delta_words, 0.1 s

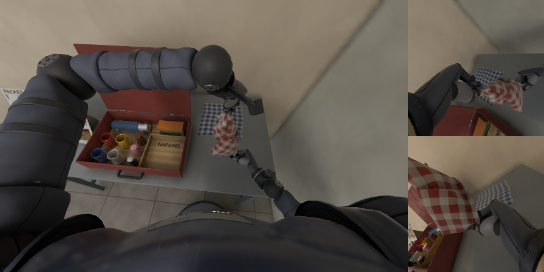R 120 590 265, -92 24 30, 31 0 95, 0, tips 14 44 125, 25 49 125, 5 50 126, -10 43 56, -22 42 51. L 82 340 314, -9 99 10, -72 0 -69, 0, tips 14 -40 124, 25 -48 125, 6 -43 123, -10 -43 56, -22 -42 51. Base. Head -3 58. Camera 727, 0 85 53, 100 0 0

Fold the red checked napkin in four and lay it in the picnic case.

R right 9 down 13 near 1t504526488i495487494m500487492r500500500l500500500 L right 0 open 1t505467483i494516491m498512492r500500500l500500501 E500499
